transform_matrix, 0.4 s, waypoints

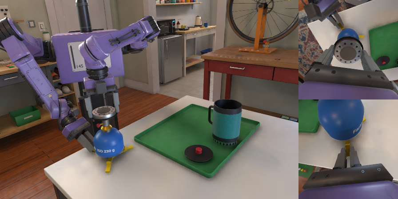R 502 -45 21, 51 54 -67, 73 -69 0, 15. L 560 17 192, 0 0 -100, -7 100 1, 82. Camera 1281 4 506, -90 22 -37, 26 96 -6
right matrix: 0.459 0.726 0.513 0.502 0.488 -0.688 0.537 -0.045 0.742 0.004 -0.670 0.021; gripper: 0.015
left matrix: -0.997 -0.074 -0.005 0.560 -0.074 0.997 0.005 0.017 0.004 0.005 -1.000 0.192; gripper: 0.082

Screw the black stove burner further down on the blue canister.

right matrix: 0.460 0.725 0.512 0.501 0.486 -0.689 0.538 -0.045 0.743 0.002 -0.669 0.021; gripper: 0.012
left matrix: -0.997 -0.074 -0.004 0.561 -0.074 0.997 0.004 0.018 0.004 0.005 -1.000 0.177; gripper: 0.072
